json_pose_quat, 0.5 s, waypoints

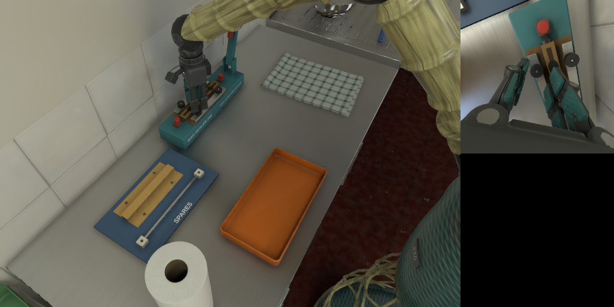R 799 -360 122, 0 0 -100, 59 -81 0, 36. Base. Camera 520 365 832, 15 -60 -78, -97 -23 -1
{"arm": {"position": [0.799, -0.360, 0.122], "rotation": [0.001, -0.951, -0.310, 0.001], "gripper": 0.036}, "base": [0.000, 0.000, 0.000]}

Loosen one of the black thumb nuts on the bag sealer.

{"arm": {"position": [0.798, -0.359, 0.085]}}
